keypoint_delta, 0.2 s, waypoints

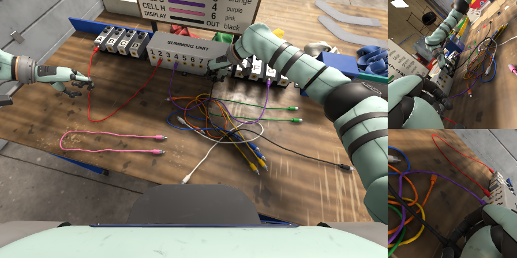R 78 481 454, -1 100 -4, -96 0 26, 2, tips 15 28 90, 15 48 92, 5 37 52. L -318 387 321, 29 95 8, -91 30 -28, 13, tips 14 -21 90, 14 -58 91, 5 -36 62. Base. Head 0 57. Camera 529, 0 89 46, 100 0 0

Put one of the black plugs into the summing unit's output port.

R504506516498500510506499508t502519488i505481485m500500500 L500500500505498501496501498t500500500i500500500m500500500 B500499500 E501499
